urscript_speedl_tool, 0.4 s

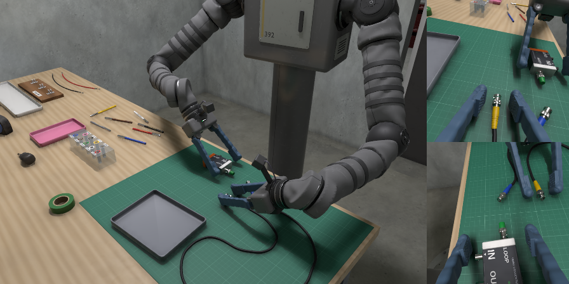R 19 568 825, 53 71 -46, -65 0 -76, 85. L 28 577 693, -66 47 59, 67 0 74, 36. Camera 1398, -1 51 86, 100 3 0

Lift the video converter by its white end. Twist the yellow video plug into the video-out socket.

speedl(in_tool([-0.001, 0.000, 0.000, 0.00, 0.00, 0.00]), a=5) # right
rq_move(162) # right
speedl(in_tool([0.000, -0.001, 0.000, 0.00, -0.01, 0.00]), a=5) # left
rq_move(255) # left
